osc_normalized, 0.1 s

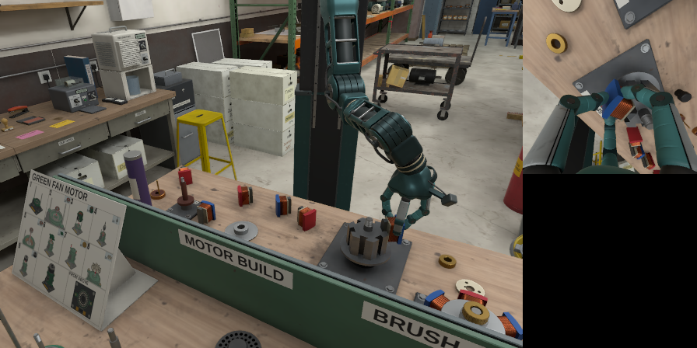R 441 182 877, 1 -6 -100, 17 -98 6, 25, tips 0 -10 150, 23 13 151, -23 13 151. Base. Camera 1159 -12 1383, -87 -17 -47, -17 98 -3

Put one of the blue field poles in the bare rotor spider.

[0.000, -0.001, -0.036, 0.000, 0.000, 0.000, 0.86, 0.000, 0.000, 0.000, 0.000, 0.000, 0.000, 0.000, 0.000, 0.000, 0.000, 0.000, 0.000]
